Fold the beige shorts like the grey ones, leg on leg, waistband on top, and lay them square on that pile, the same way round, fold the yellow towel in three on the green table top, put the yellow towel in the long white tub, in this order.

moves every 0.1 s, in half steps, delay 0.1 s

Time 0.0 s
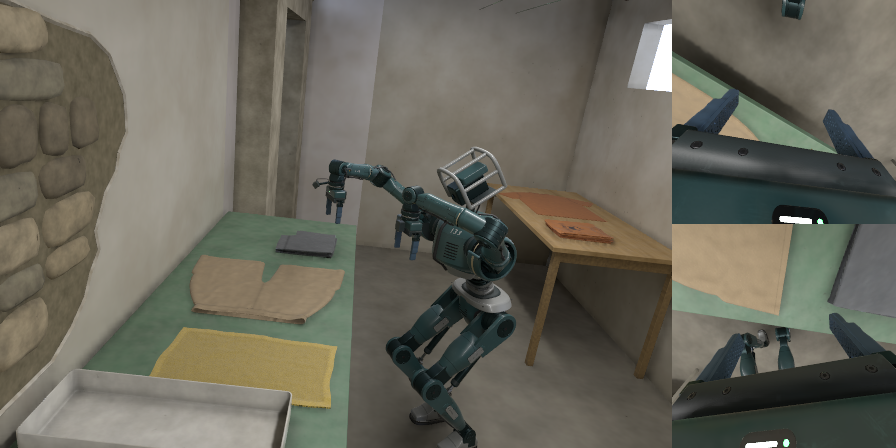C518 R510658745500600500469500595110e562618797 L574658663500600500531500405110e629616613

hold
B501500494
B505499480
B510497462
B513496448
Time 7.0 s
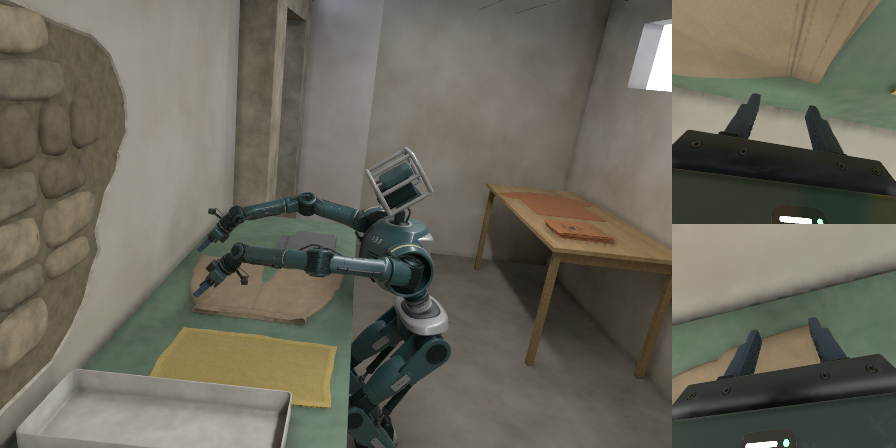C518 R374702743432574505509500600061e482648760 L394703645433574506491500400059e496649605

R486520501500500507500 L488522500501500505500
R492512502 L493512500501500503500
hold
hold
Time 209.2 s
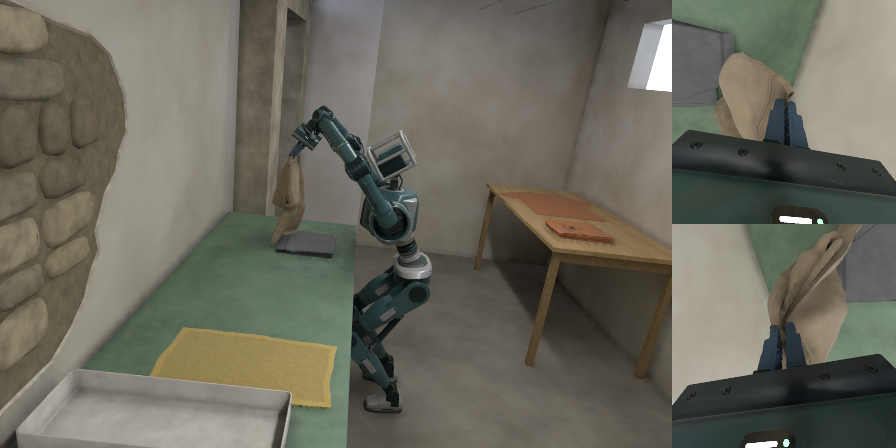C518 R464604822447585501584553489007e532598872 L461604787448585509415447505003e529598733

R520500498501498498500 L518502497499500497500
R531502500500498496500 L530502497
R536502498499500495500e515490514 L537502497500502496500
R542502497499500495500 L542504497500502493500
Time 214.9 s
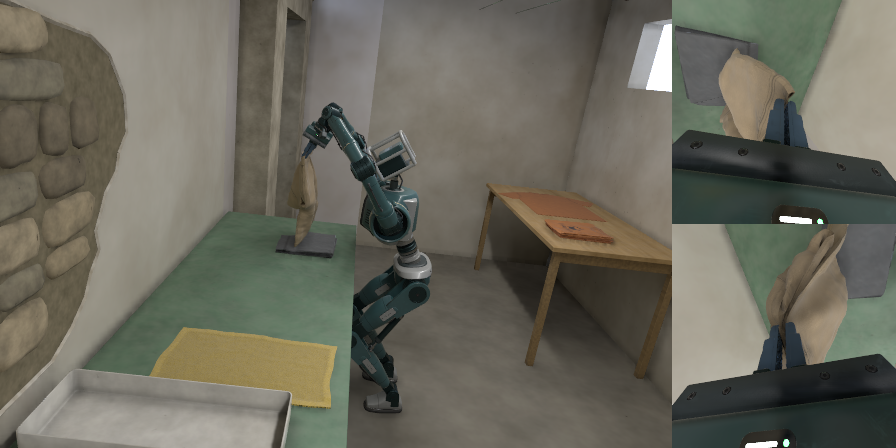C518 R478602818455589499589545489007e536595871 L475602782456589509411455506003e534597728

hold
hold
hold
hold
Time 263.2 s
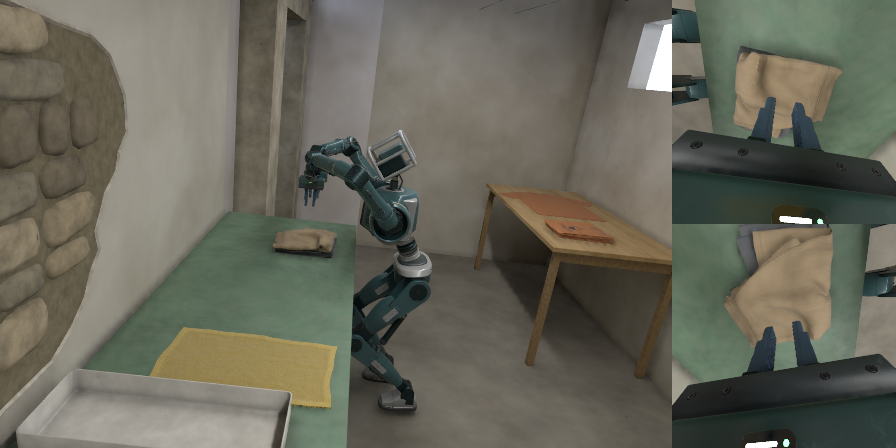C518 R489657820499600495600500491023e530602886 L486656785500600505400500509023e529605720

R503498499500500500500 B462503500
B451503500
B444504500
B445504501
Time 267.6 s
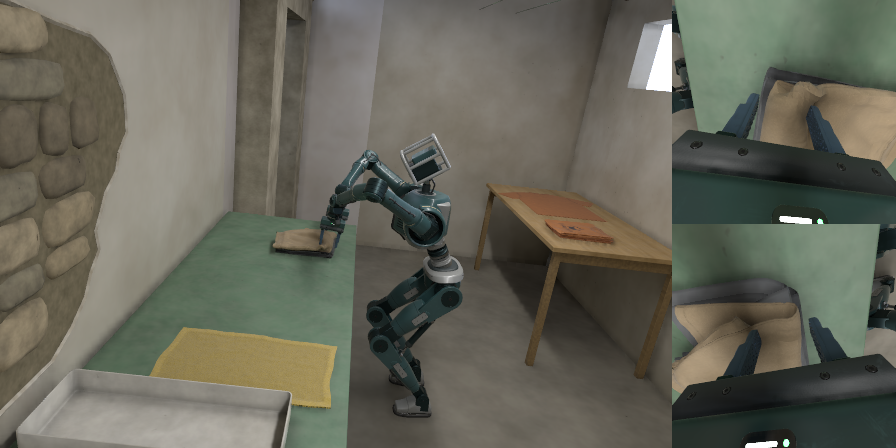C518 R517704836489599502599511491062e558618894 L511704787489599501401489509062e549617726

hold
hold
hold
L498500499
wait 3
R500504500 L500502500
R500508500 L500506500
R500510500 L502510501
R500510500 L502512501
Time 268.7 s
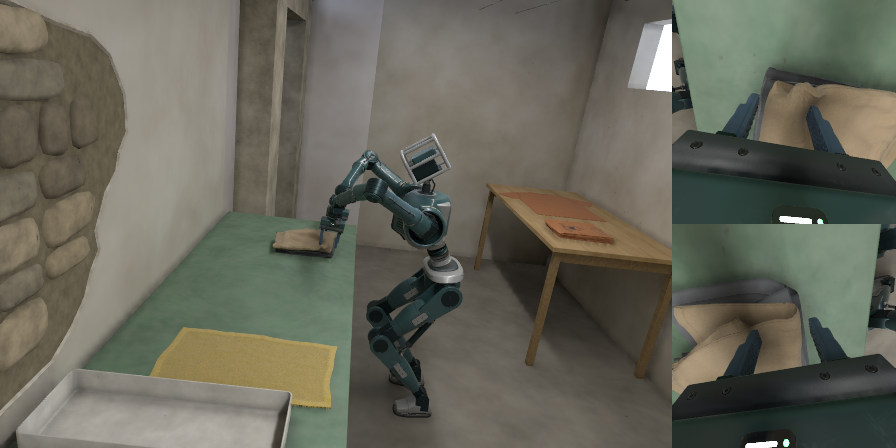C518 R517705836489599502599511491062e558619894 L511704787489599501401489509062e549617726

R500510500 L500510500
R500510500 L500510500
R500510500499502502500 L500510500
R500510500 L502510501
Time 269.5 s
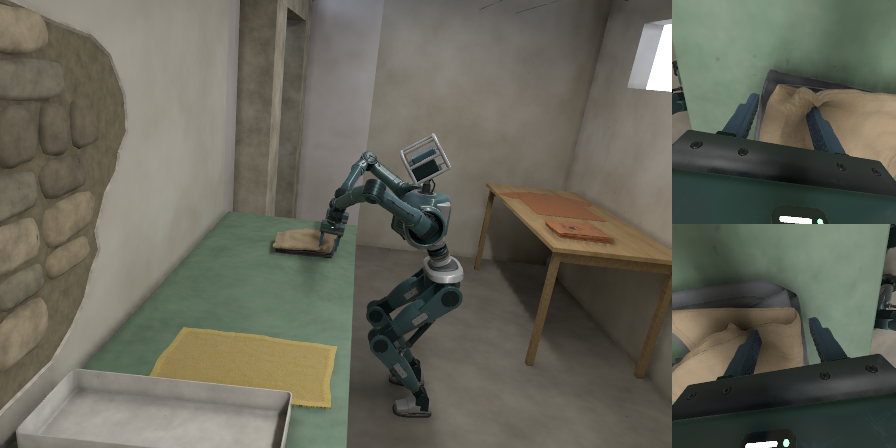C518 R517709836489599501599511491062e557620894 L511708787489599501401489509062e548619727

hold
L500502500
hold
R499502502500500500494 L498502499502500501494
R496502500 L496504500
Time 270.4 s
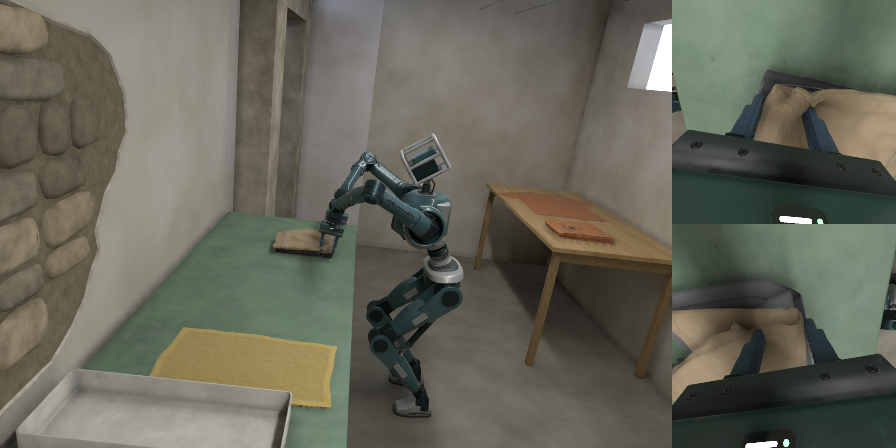C518 R516710836487599501599513491051e556621894 L510709787487599501401487509051e548619727

R493502500501500503495 L493502500501500503494
R493500500500500504500 L493500500500500504500
R493502500500500504494e500506504 L493500500500500504494
R493500500500500504500e500506504 L493502500500500504500
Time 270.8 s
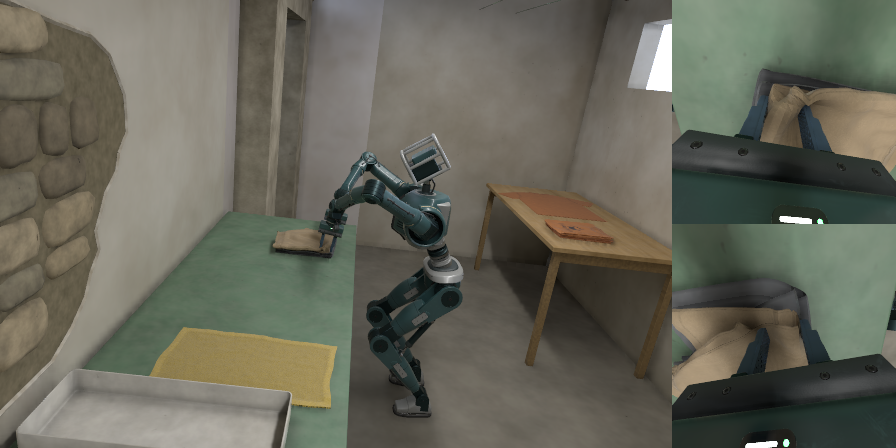C518 R515710836484599501598516491040e556620893 L508709787485599502402485509040e548619727

R493502500500500504494e499502502 L493502500500500504495
R493500500500500504500e499498497 L493500500500500504500
R495500501501500503494e498500499 L493500500501500503493
R493500500 L493500500
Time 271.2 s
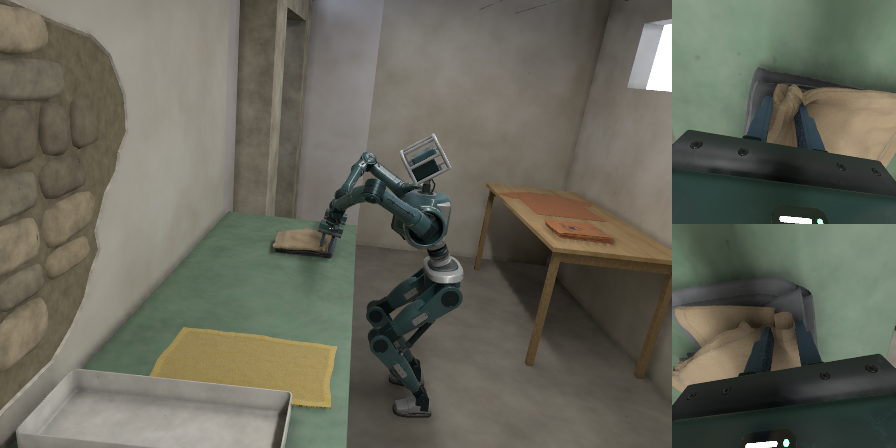C518 R513710836481598501598519491028e556621894 L507709787481598502402481509029e548619728

R493500500500500500494 L493502500500500500494
R493500500 L493502500
R493502500500500500494 L493502500500500500494
R493502500 L493502500
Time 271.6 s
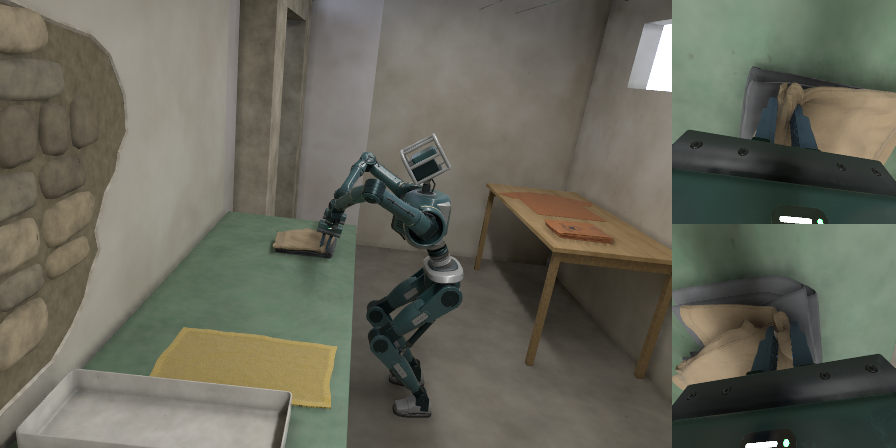C518 R512710837480598501598520491017e556621894 L506709787481598502402481509017e547619728

L496504500
hold
hold
R497502501500500500496 L500504500500500500495
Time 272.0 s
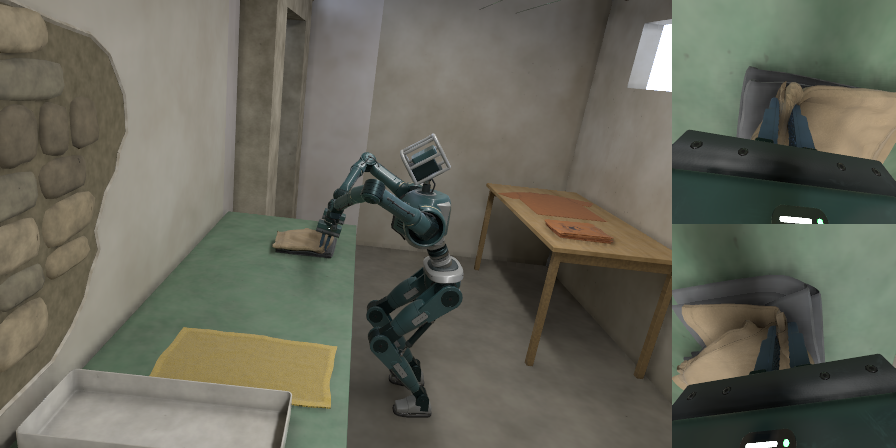C518 R511710837480598501598520491012e556622894 L505709787481598502402481509013e547619728

hold
hold
R500502500
R500502500500502500495 L500504500501500498495
L500504500501500498495
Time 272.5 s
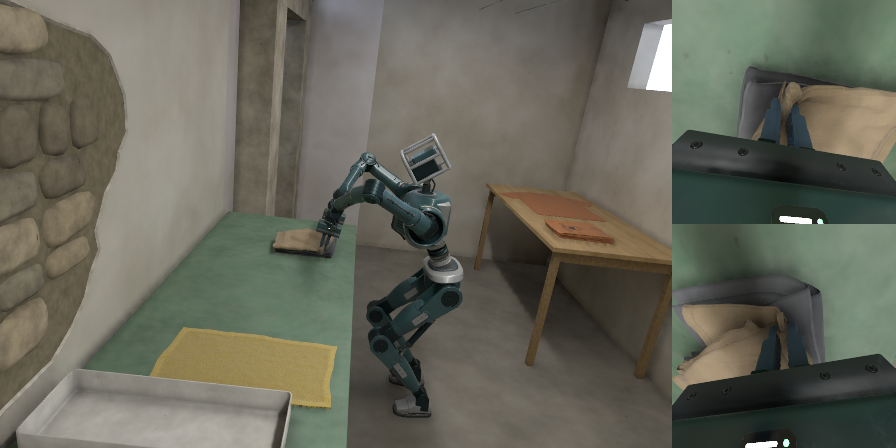C518 R511710837480598501598520491010e556622894 L505709787480598502402480509009e547619728

hold
L500504500498500499500
hold
hold
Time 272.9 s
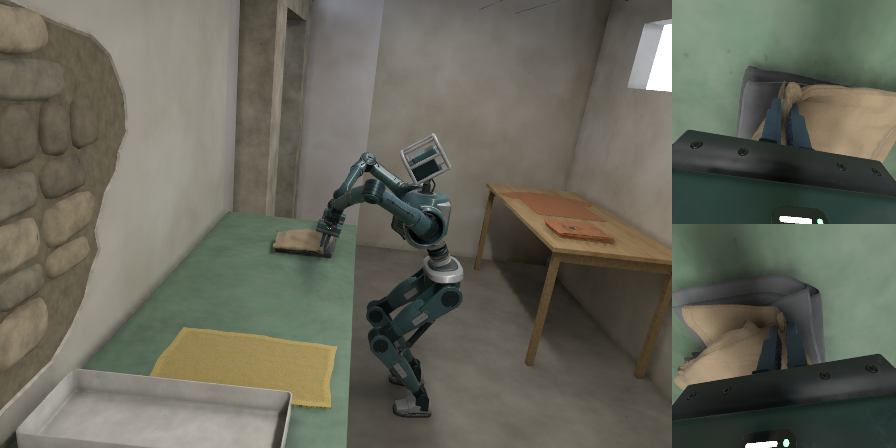C518 R511710837480598501598520490008e556622894 L505709787481598502402481509008e547619728

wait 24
R499500502
R496496502 L498500499
R496492502 L497496498
R496490502501500498500 L497494498
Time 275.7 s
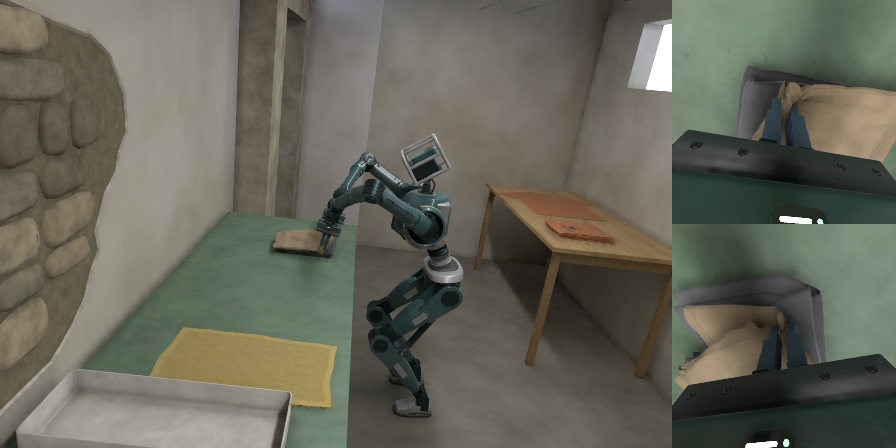C518 R511709837480598501598520490008e556622894 L504708787481598502402481509008e547619728

R495488504 L497492498
R495488504 L496492500
R496490502 L496490500
R496490502500498500500 L496490500
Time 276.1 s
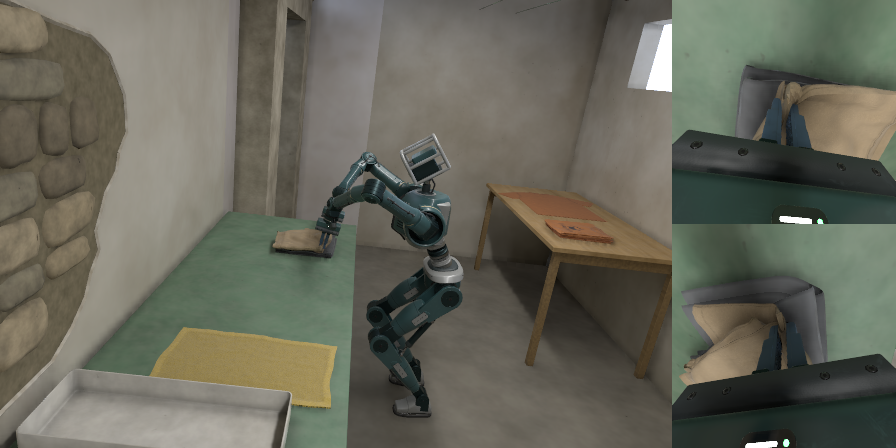C518 R510707838481598502598519490008e557621894 L504706787481598502402481509008e548619728

R495490504 L497490498
R495490504 L497490498
R495490504 L494490499
R495490504 L494490499
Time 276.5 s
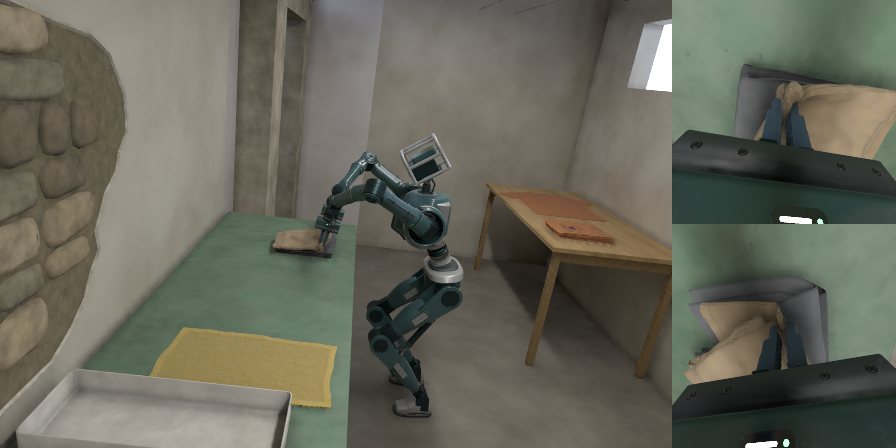C518 R509705838481598501598519491008e557621895 L503704787481598502402481509008e548618727

R495490504 L496490500
R496490502 L496490500
R496492502 L497490498
R495492504 L497490498
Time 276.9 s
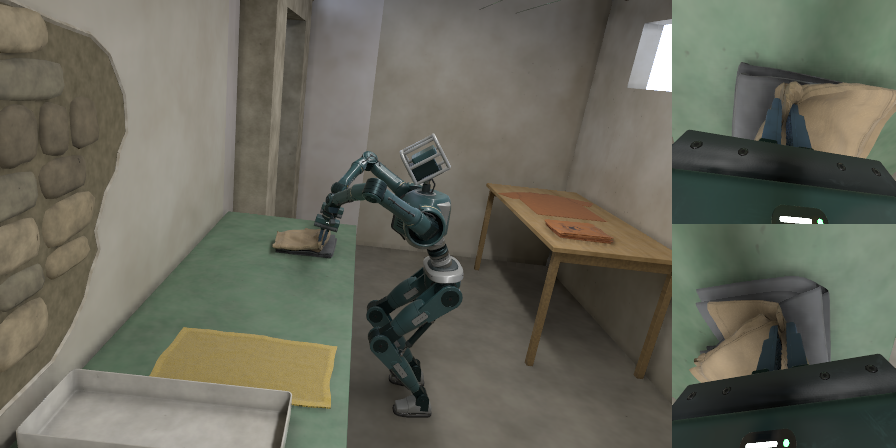C518 R508702839481598502598519491008e558620896 L502702787481598502402481509008e548618727

R493490503 L496490500
R493488503 L494490499
R495490504 L494490499
R495490504 L495490497
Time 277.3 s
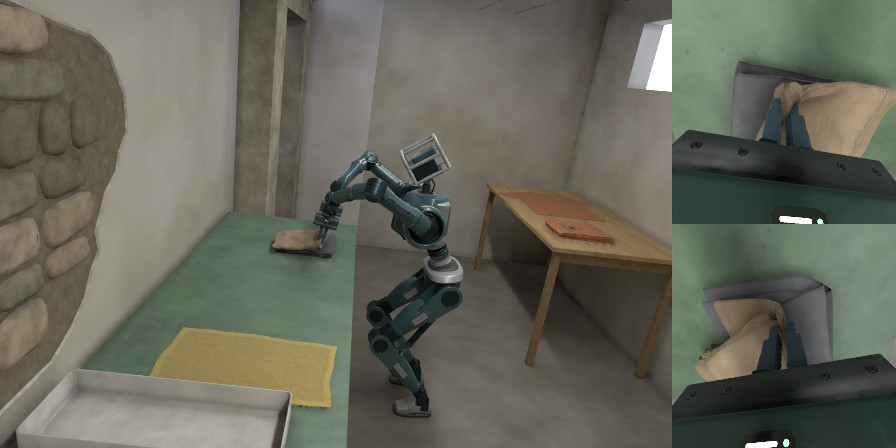C518 R507700839481598501598519491008e558620896 L501700787481598502402481509008e549617727

R495490504502500501500 L497490498499500502500
R495490504 L496490500
R495490504 L494492499
R494492506 L495492497
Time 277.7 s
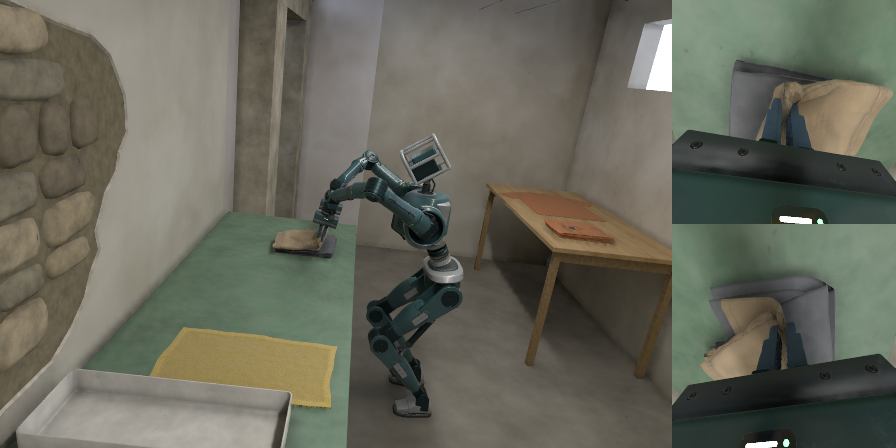C518 R506698840481598502598519492008e559619896 L500698787481598502402481509008e549617727

R494492506 L495490497
R496490507 L495488497
R496490507 L495490497
R494490506 L495490497501500503500
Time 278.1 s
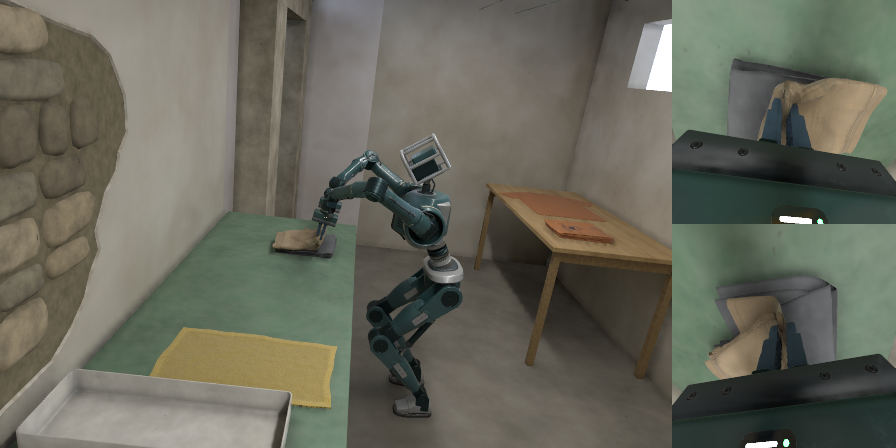C518 R505696841481598502598519492008e559619897 L499696787481598502402481509008e549617727

R494492506502500501500 L493490496
R494492506 L493490496
R496492507 L493490496
R496490507502502501500 L496490495
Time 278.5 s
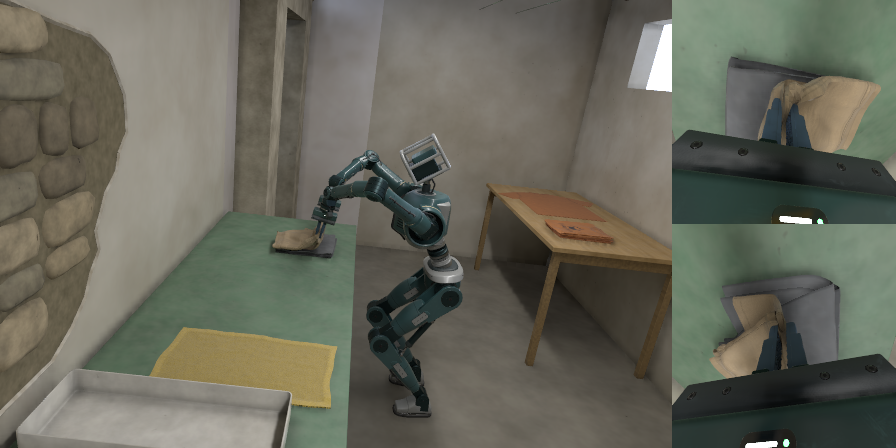C518 R504694841480598502598520492008e559619897 L498694787480598503403480509008e550616726

R496490507 L494490494
R493492508 L494490494
R493492508 L494492494
R502504501500500500500 L501502498
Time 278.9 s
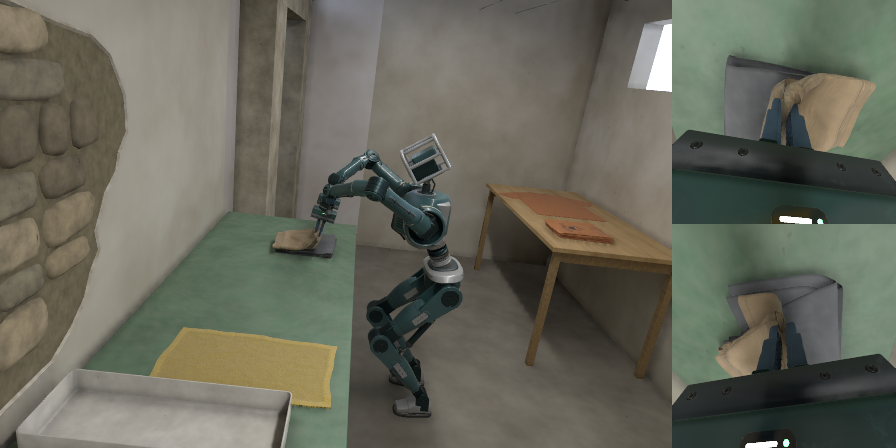C518 R502692842479598502597521491008e560618897 L497691787480598503403479509008e550616726

L502506497
R502506504
hold
hold
hold
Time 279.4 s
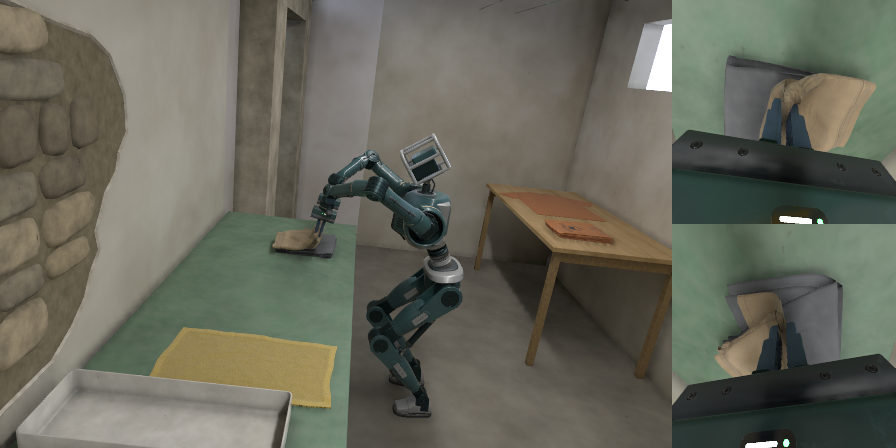C518 R503692841479598501597521491008e560619897 L497692787480598503403479509008e550616726

R494494506503500499500 L493494496499500502500
R487486506 L488484497
R483480506503502502500 L482478499498498503500
R481478505502502504500 L479474499500498504500
R478474505502500504500 L479472499500500504500
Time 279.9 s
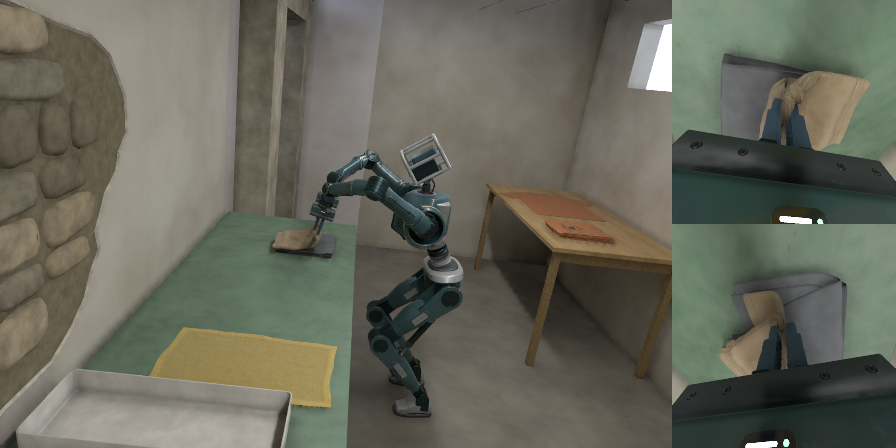C518 R500690842479598502597521491008e560618896 L495689787478598502403478509008e550615727

R476470504502500504500 L477470500500500504500
R474468505502502504500 L477468500500500504500
R474468505502502504500 L474464501500500504500
R472466504502500504500 L472462500500500504500
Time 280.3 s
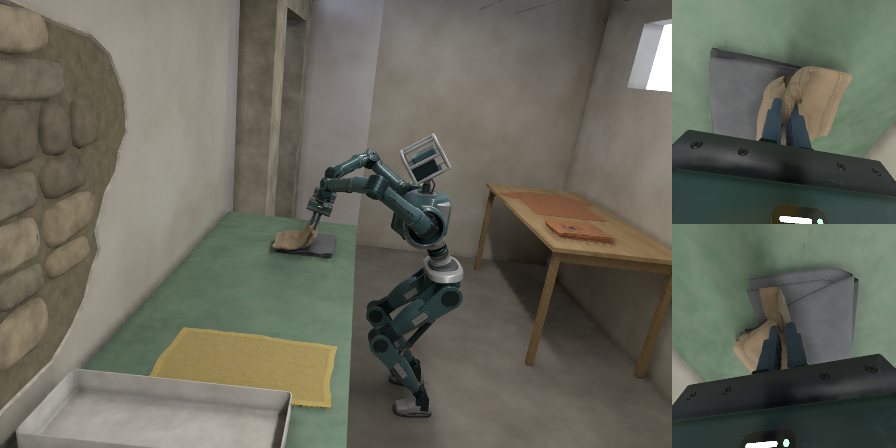C518 R495683842476597503597524491008e559617895 L490683788476597503403475509008e550615729

R472464504502500504500 L472462500498498503500
R470462503 L471460499498498503500
R469460505501500503500 L469460500500500504500
R467460504501500505500 L469460500
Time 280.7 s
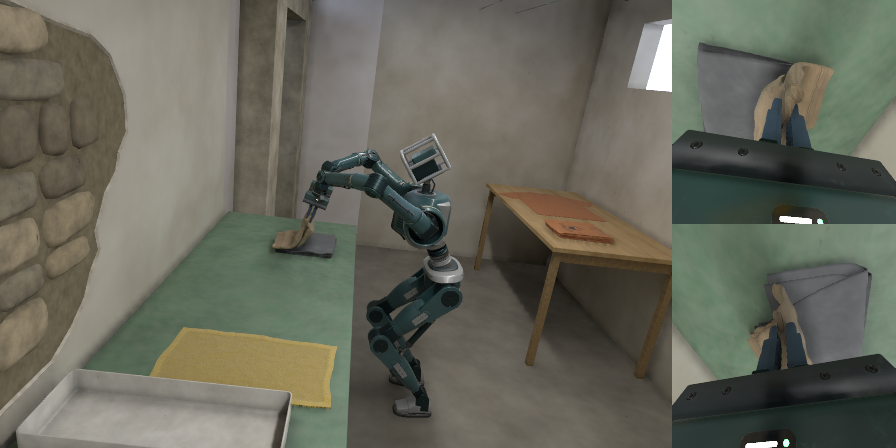C518 R489676843474596503596526491008e559616892 L484675788473596502404473508008e550614732

R467460504 L469460500500500504500
R469462505 L468460502
R469462505501500503500 L469460500500500504500
R470462503501500505500 L469460500
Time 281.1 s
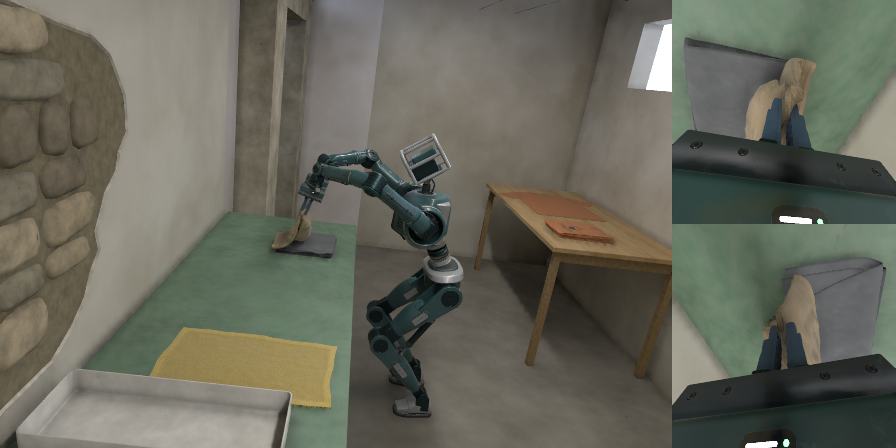C518 R483668843472596504596528491008e557616888 L478667789471596502405471509008e549614736

R470462503 L469460500500500504500
R470464503 L469462500500500504500
R472466504501500503500 L471464501
R475468503 L474466501501500503500
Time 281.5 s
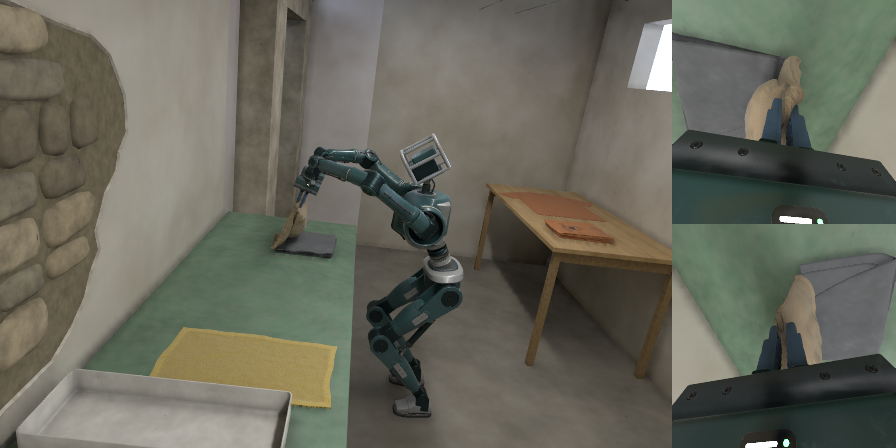C518 R476660844470595504595530492008e555616883 L472659789469595502405469509008e547615742

R475468503501500503500 L475468499501500505500
R476472502501500503500 L477470500
R480474502501502503500 L479472499
R483476501501502503500 L481474500
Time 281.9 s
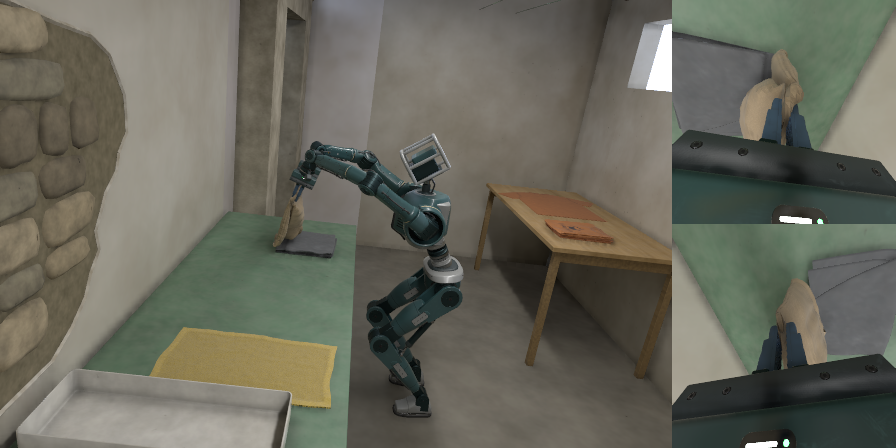C518 R471653844468595504594532492008e553616878 L466652790467594503406467509008e546616748

R485480502501500503500 L484478500501500503500
R492488502 L488486500
R497496501
hold
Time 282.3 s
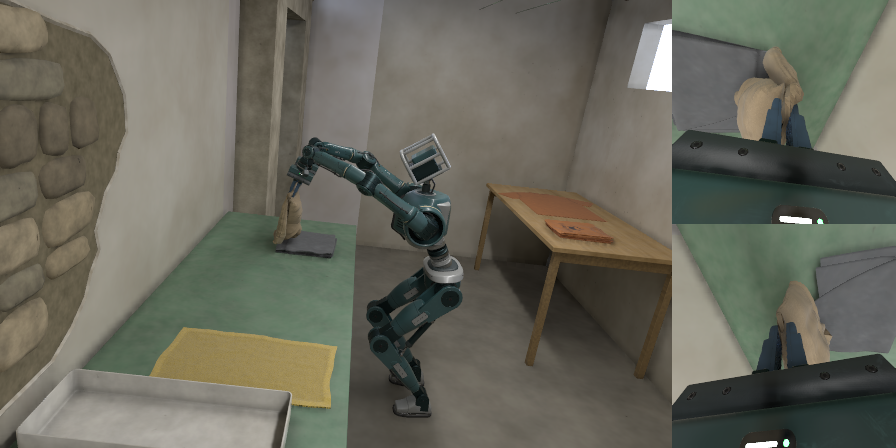C518 R468649845467594504594533492008e552617873 L463648790466594503406466509008e545618754

hold
L501498498
hold
hold
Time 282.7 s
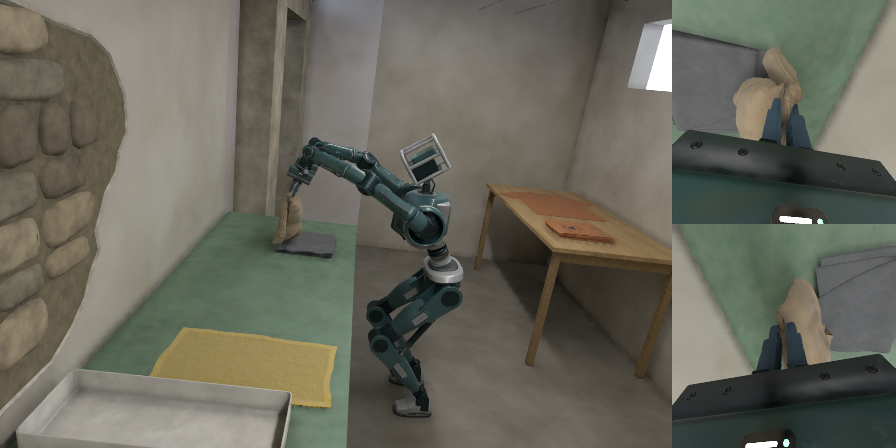C518 R468649845467594504594534492008e552617873 L463648790466594503406466509008e545618754

hold
hold
hold
hold
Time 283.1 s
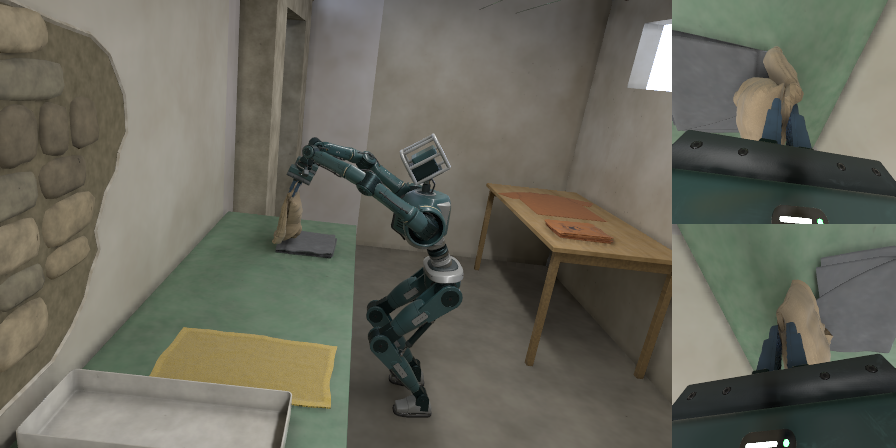C518 R468649845467594504594534492008e552617873 L463648790466594503406466509008e545618754

hold
hold
hold
hold
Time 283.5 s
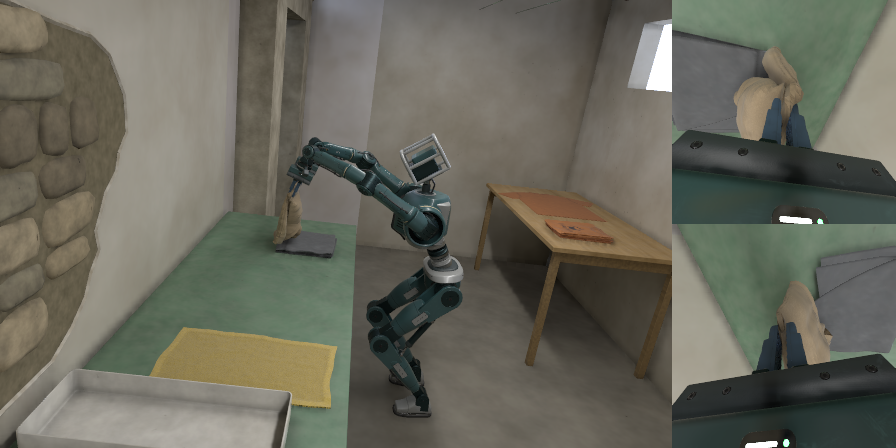C518 R468649845467594504594534492008e552617873 L463648790466594503406466509008e545618754

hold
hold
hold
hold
